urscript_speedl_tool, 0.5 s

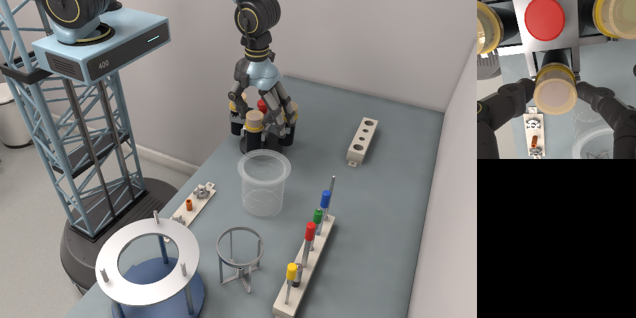R 47 578 863, 1 100 1, 86 -1 -51, 44, tips 0 -36 175, 30 95 176, 0 32 178, -30 94 176. Base. Camera 746, 0 65 76, 100 0 0

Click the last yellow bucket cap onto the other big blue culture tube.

speedl(in_tool([-0.001, -0.016, -0.109, 0.00, 0.00, 0.00]), a=5)
rq_move(155)
set_thumb([0.000, -0.014, 0.001])
set_index([0.000, 0.030, -0.015])
set_middle([0.000, 0.018, 0.000])
set_ring([0.000, 0.027, -0.014])
set_base([0.000, 0.000, 0.000])
